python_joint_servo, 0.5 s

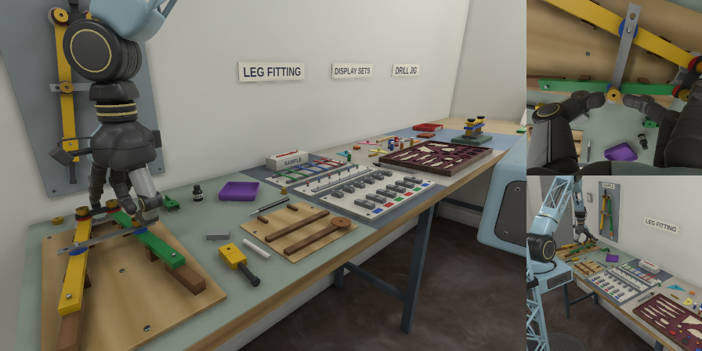R joints -24 43 15 97 -18 40 45, 641 406 70, 4 0 -100, 100 9 4, 27, tips 0 -26 158, 30 125 157, 0 24 160, -30 124 158. Torso joints 488. Camera 140 532 297, 71 -63 -33, -67 -74 -4
arm.servo_j([-0.423, 0.753, 0.270, 1.701, -0.323, 0.695, 0.777])
arm.gripper.move(0.027)
arm.move_thumb(0.000, -0.026, 0.158)
arm.move_index(0.030, 0.125, 0.157)
arm.move_middle(0.000, 0.024, 0.160)
arm.move_ring(-0.030, 0.124, 0.158)
torso.move(0.488)

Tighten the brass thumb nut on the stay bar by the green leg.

arm.servo_j([-0.259, 0.809, 0.485, 1.700, -0.511, 0.723, 0.043])
arm.gripper.move(0.026)
arm.move_thumb(0.000, -0.026, 0.157)
arm.move_ring(-0.030, 0.125, 0.157)
